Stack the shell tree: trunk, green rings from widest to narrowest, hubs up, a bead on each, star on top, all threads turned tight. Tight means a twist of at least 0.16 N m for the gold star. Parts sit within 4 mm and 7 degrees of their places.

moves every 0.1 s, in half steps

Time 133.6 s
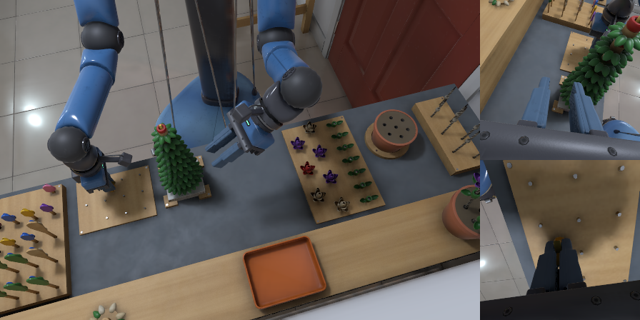C563 R405715342500600500529500404008e407664422 L479665337426560470462500592028e517670424

R500466500e500464500 L501464502e501464502
R500454500e499456498 L501454502e500456500
R499454502e500458500 L501454502e499458498
R501458502e500460500 L500460500e500460500
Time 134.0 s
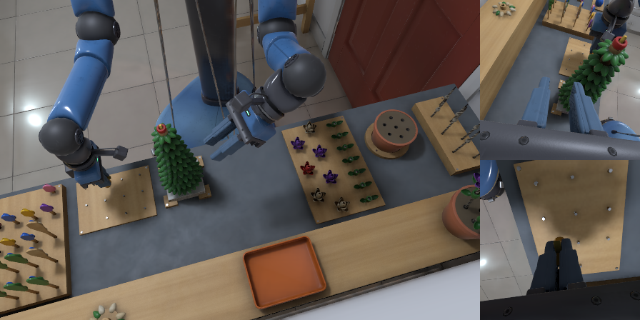C563 R405706343500600500529500404008e407655422 L479655337426560469462500592028e517662423

R500472500e500466500 L500474500e499468504
hold
hold
hold
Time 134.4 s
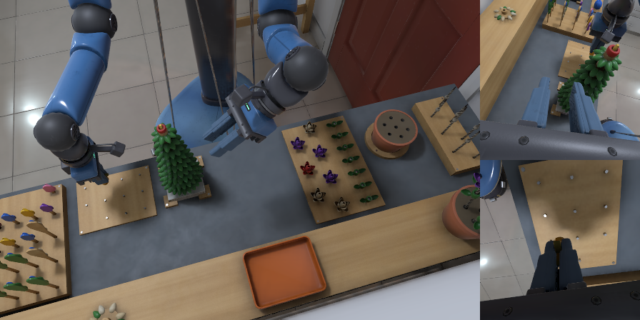C563 R405703343500600500529500404008e407651422 L479652337426560470462500592028e517658424

L500496500
hold
B498500500
B489496500
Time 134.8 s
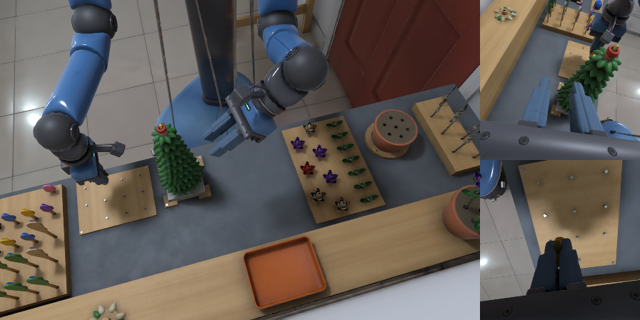C563 R405703343500600500529500404008e407651422 L479652337426560470462500592028e517658424

B476490500
B462484500
B453480500
R497492511498500499500 B449479499
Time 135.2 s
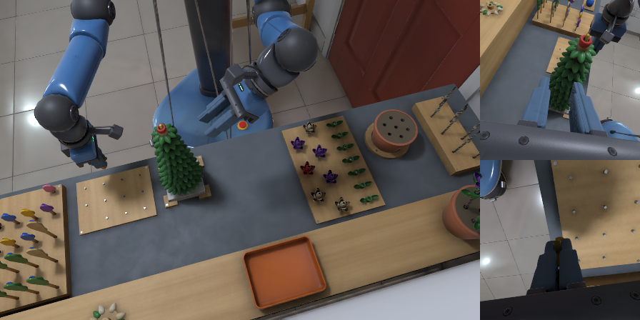C563 R401703358500600501529501404008e403651438 L475653352426560470462500593028e513658439

B451480499
B459483500
B471487500
B485494500
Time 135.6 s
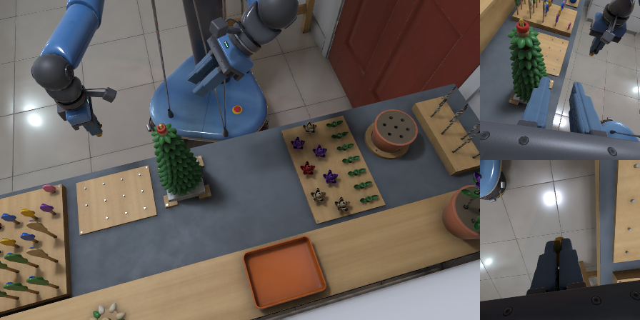C563 R395702379500600499528499404008e398651458 L469651374426560469462501593028e508658459

hold
hold
hold
hold
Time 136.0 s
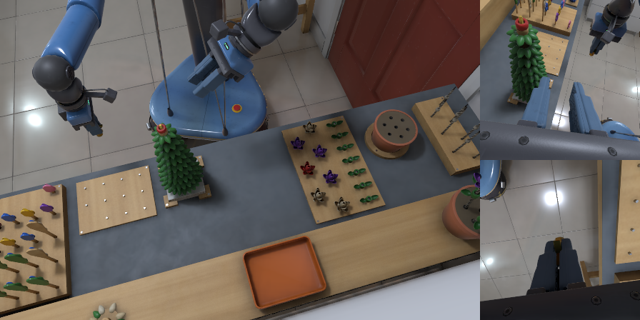C563 R396703378500600500528500404008e398651458 L470652373426560470462500593028e508658460

hold
hold
hold
hold
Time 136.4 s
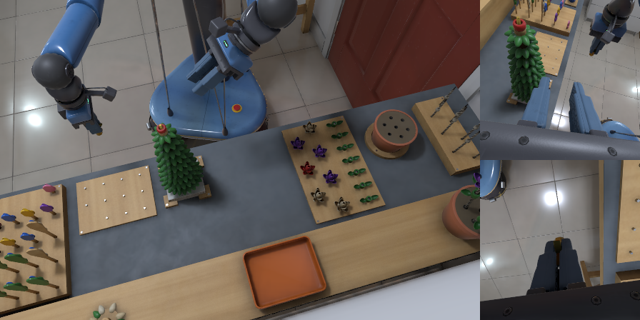C563 R395702379500600500528500404008e398651459 L469652374426560470462500593028e508658460

hold
hold
R506484494
R517468486500502500500
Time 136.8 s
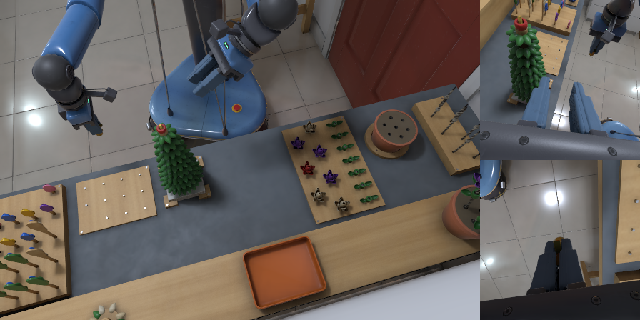C563 R396701378500600500528500404008e398650458 L469652374426560470462500593028e508658460

R532456474500504500500
R544448459500504500500
R554444450500504500500
R560440444500504500500
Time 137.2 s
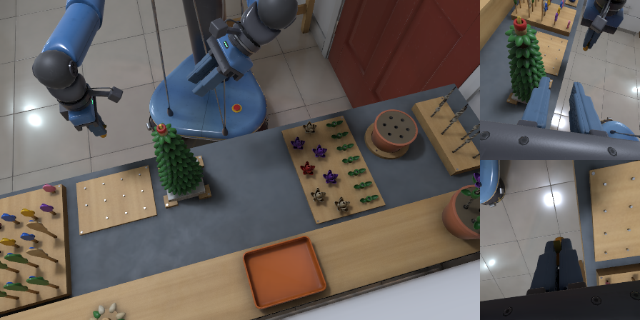C563 R405691370500600500525500403008e401645449 L469652374426560470462500593028e508658460

R563436445500504500500
R561434446499504498500
R561434448
R563432452500502500500
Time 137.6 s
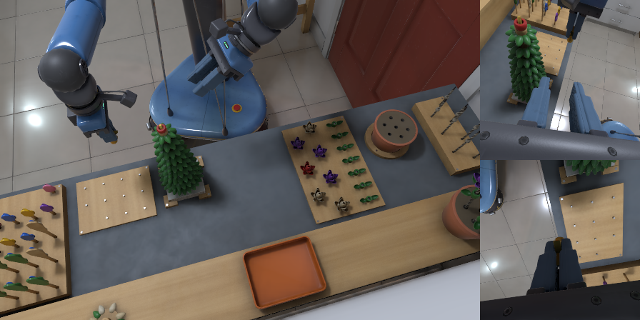C563 R417678359500600500523500403008e408632436 L469652374426560470462500593028e508658460

R560428458
R560424465
R561420473
R561416481498498499500
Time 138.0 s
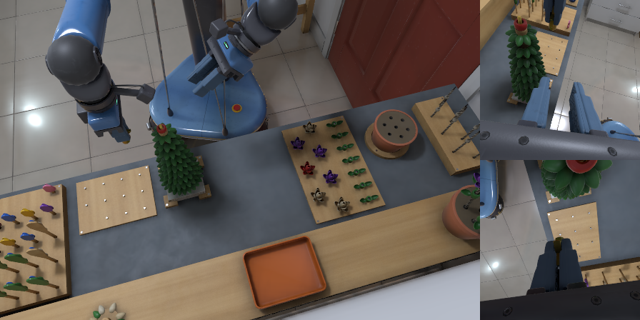C563 R432660350500600500522500402008e416617426 L469652374426560470462500593028e508658460

R562416491498496499500
R563420500500496500500
R561430500
R556444498502498499500
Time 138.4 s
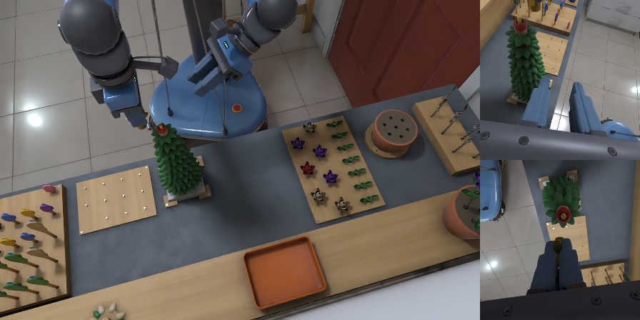C563 R445644348500600499524499403008e424605422 L469652374426560470462500593028e508658460

R543464495
R529482493
R515494495
hold
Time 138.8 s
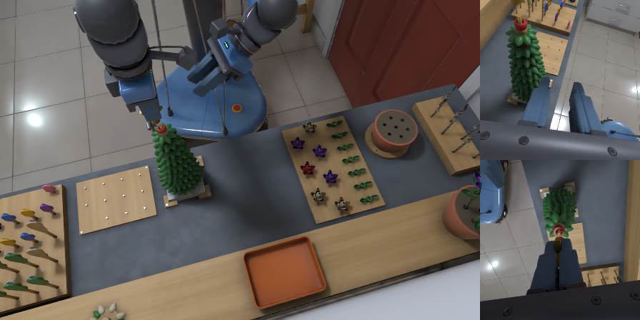C563 R453637347500600500525500403008e428597420 L469652374426560470462500593028e508658460

hold
hold
hold
R503506503
R506514505
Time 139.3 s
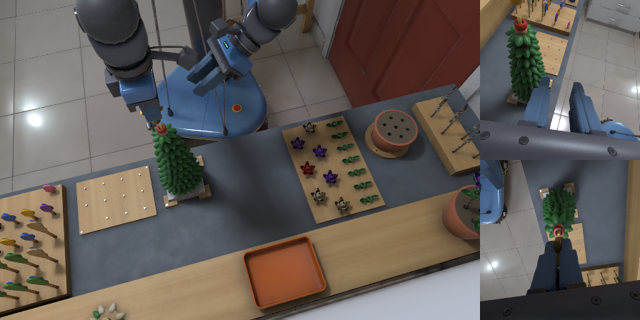C563 R454638347500600500525500403008e428597421 L469652374426560470462500593028e508658460

R503518503
R501518502
R499516502
R500514500
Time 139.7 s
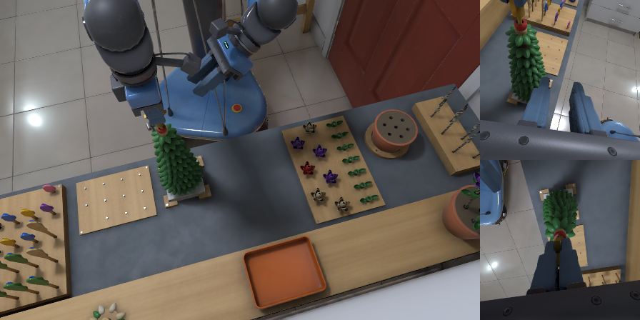C563 R454642348500600500525500403008e428600421 L469652374426560470462500593028e508658460

R500510500498498501500
R500506500498504501500
R500502500500528500500
R500502500500556500500
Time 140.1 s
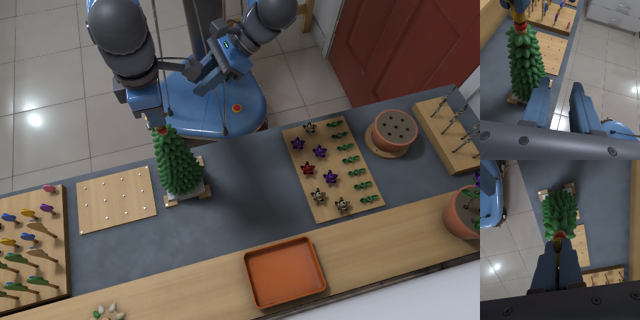C563 R454644348500600500517500401008e428600422 L469652374426560470462500593028e508658460

R500502500500578500500
R500502500500590500500
R500502500500596500500
R500502500500596500500
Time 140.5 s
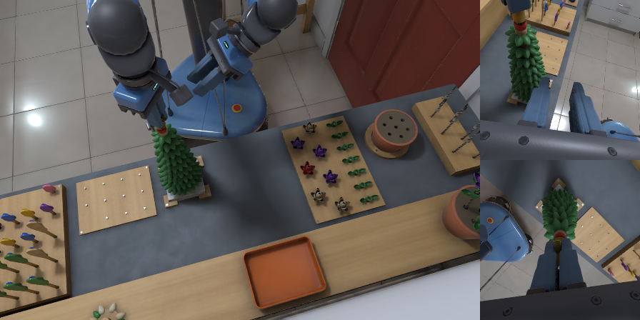C563 R454644348500600500461500408008e428600422 L469652374426560470462500593028e508658460

R500502500500584500500
R501502502500568500540
R501502502500540500540
R501502502500514500540
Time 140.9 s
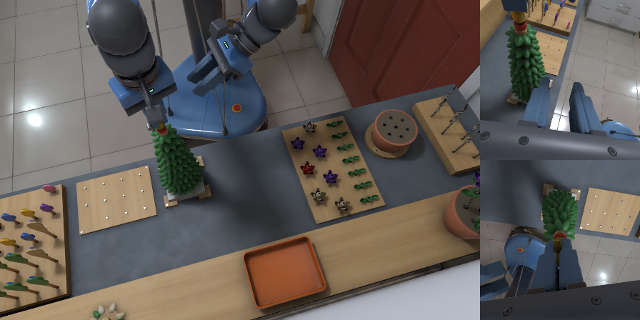C563 R454644348500600500417500444008e428600422 L469652374426560470462500593028e508658460

R501502502500502500540
R501502502500498500540
R500500500500498500534
hold
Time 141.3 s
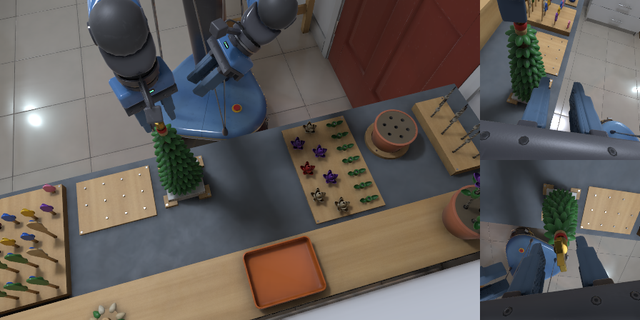C563 R454644348500600500416500446048e428600422 L469652374426560470462500593028e508658460

hold
hold
hold
R500498500500496500500
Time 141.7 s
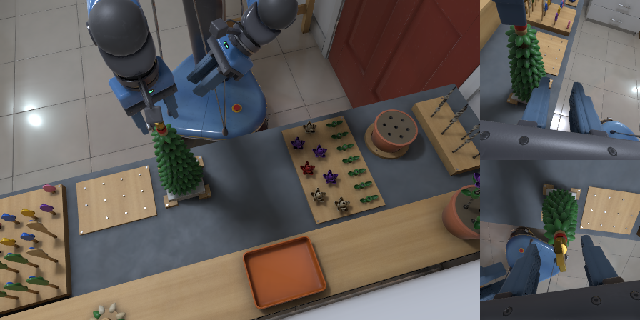C563 R454644348500600500416500446054e428600422 L469652374426560470462500593028e508658460

R500498500500468500500
R501500502500436500500
R501500502500410500500
R500500500500394500500
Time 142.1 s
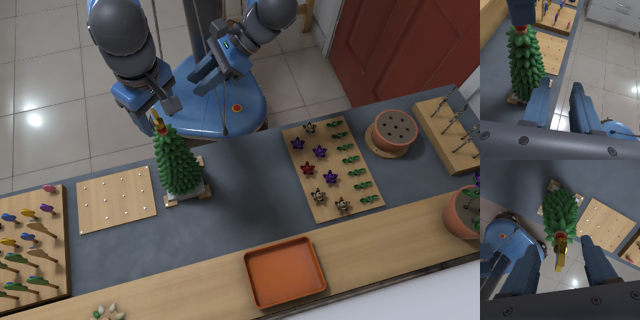C563 R454644348500600500447500415054e428600422 L469652374426560470462500593028e508658460

R498498501500388500500
R498498501500386500500
R500500500500386500500
R500500500500386500500
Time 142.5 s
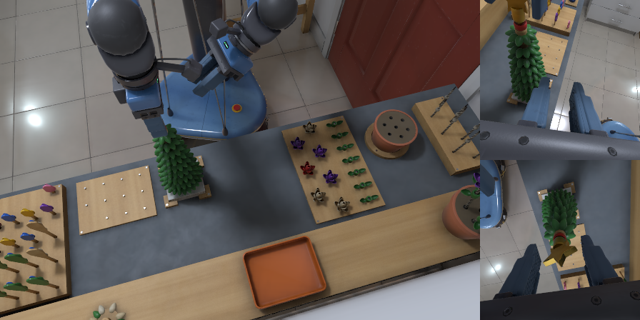C563 R454644348500600500531500405054e428600422 L469652374426560470462500593028e508658460

R501500502500386500500
R501500502500386500500
R500500500500388500500
R500498500500388500500
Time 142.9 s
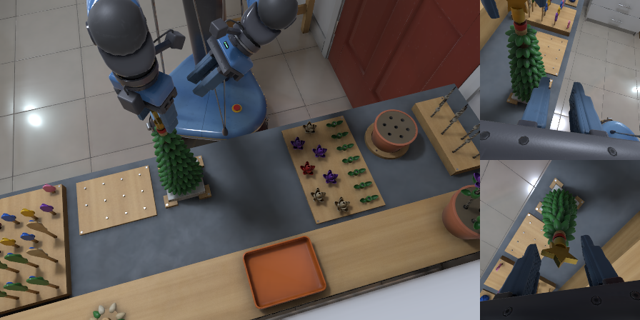C563 R454644348500600500588500453054e428601422 L469652374426560470462500593028e508658460

R500498500500386500500
R500500500501386502500
R499500502501386502500
R501498502500386500500
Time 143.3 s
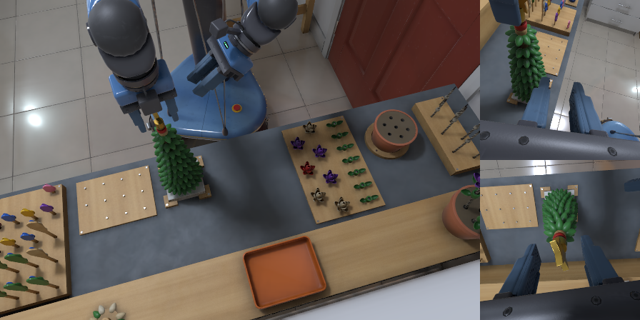C563 R454644348500600500588500547054e428600422 L469652374426560470462500593028e508658460

R500498500500386500500
R500498500500386500500
R500500500500386500500
R500500500500388500500
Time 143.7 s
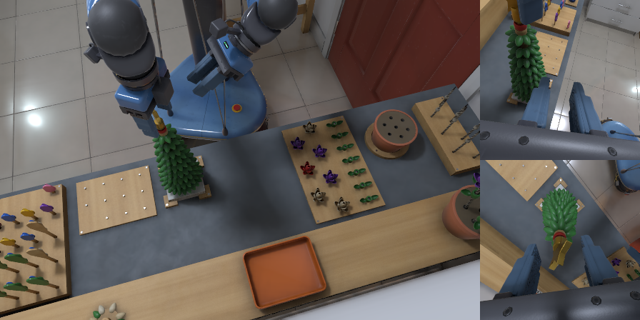C563 R454644348500600500520500598054e428600422 L469652374426560470462500593028e508658460

R500500500500388500500
R501498502500386500500
R501498502500386500500
R500500500500386500500
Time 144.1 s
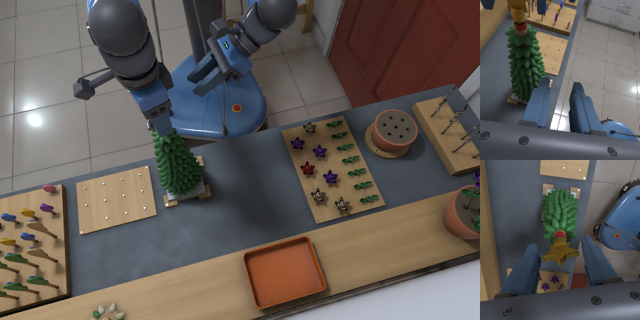C563 R454644348500600500438500579054e428600422 L469652374426560470462500593028e508658460

R500500500500386500500
R498500501500390500500
R498500501500402500500
R500498500499422498460
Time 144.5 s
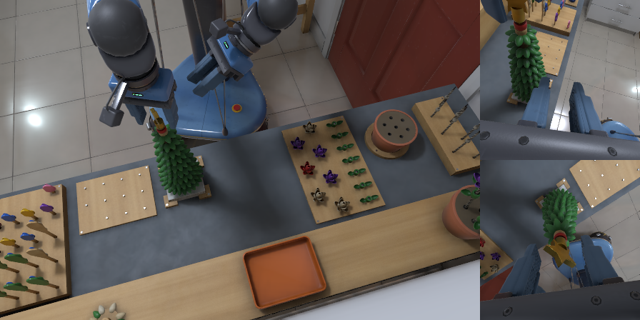C563 R454644348500600500400500508054e428600422 L469652374426560470462500593028e508658460

R500498500499456498460
R501500502500486500460
hold
hold
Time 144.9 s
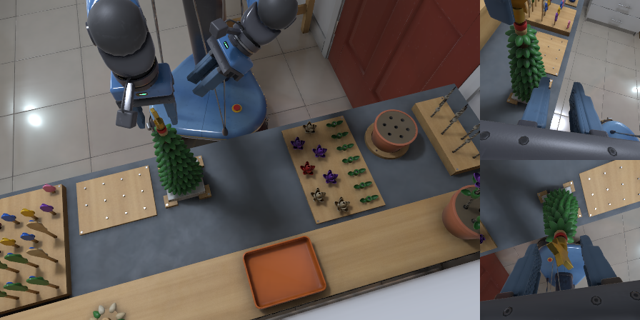C563 R454644348500600500401500489044e428600422 L469652374426560470462500593028e508658460

R500500500500500500460
R500498500500500500470
R500498500
hold
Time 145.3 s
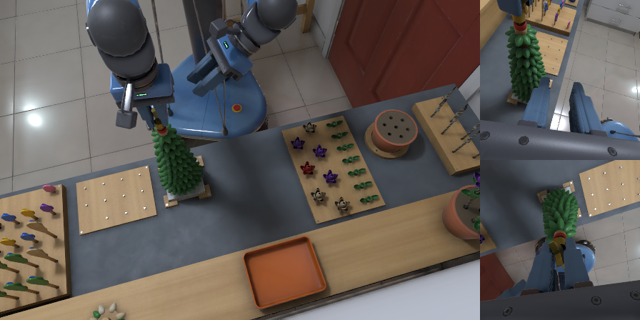C563 R454644348500600500401500489016e428600422 L469652374426560470462500593028e508658460

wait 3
R500496500
hold
hold
R500496500498532501500
R500496500498568501500
R500496500500592500500
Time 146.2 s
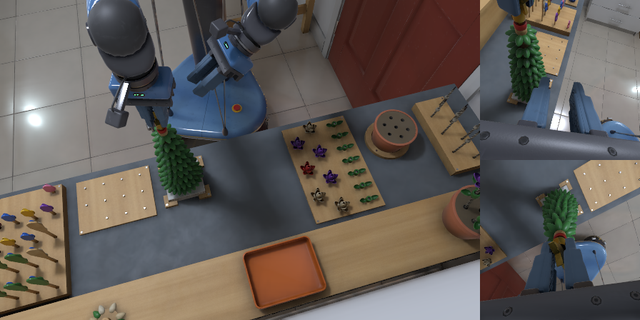C563 R454644348500600500401500514016e428600422 L469652374426560470462500593028e508658460

R500496500500606500500
R501496502500612500500
R501496502500614500500
R501496502500614500500
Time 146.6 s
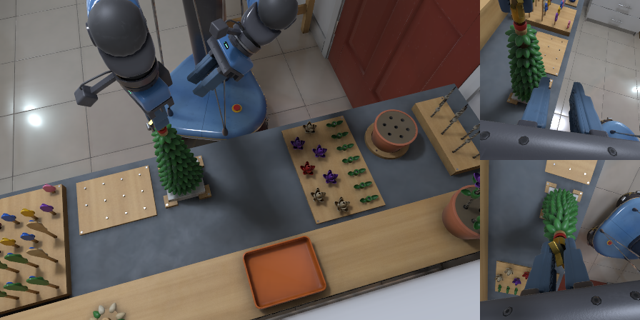C563 R454644348500600500435500576016e428600422 L469652374426560470462500593028e508658460

R501496502500614500500
R500496500500614500500
R500496500500614500500
R501496502500614500500
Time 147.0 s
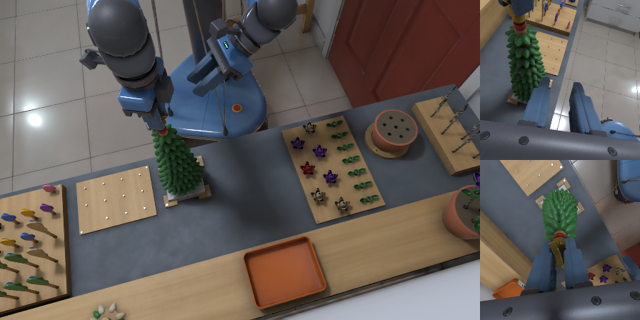C563 R454644348500600500528500596016e428600422 L469652374426560470462500593028e508658460

R501496502500614500500
R500496500500612500500
R500496500500614500500
R499496502500614500500
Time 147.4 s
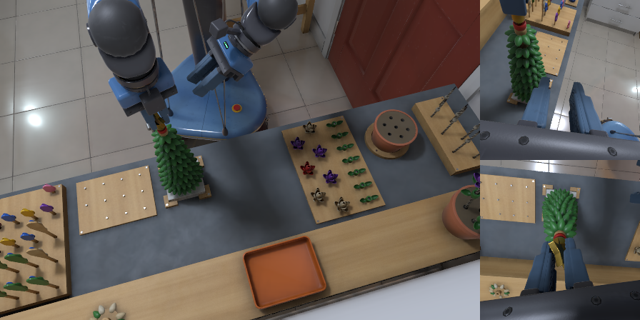C563 R454644348500600500591500541016e428600422 L469652374426560470462500593028e508658460

R499496502500614500500
R500496500500614500500
R500496500500614500500
R501496502498614501500
